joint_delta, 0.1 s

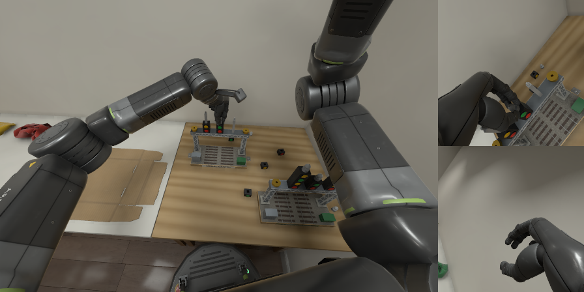R joints 97 14 -19 109 54 -94 31, 435 -35 627, 54 49 -68, 55 41 73, 31, tips 14 23 124, 24 70 125, 6 70 125, -10 40 66, -22 39 59. L joints 87 6 -74 81 57 -75 39, 540 -110 214, 0 0 -100, -82 57 0, 7, tips 14 -33 124, 25 -54 126, 6 -56 125, -10 -43 56, -22 -42 51. Torso joints 257. Base. Head -11 46. Camera 108 -17 583, 63 -13 -76, -19 -98 1

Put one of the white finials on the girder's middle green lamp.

R520496500478503498496501t500500500i500501500r500500500l501500500 L500501500501500499501493t502490497i498506497m500504498r500500500l501501501 B500500500
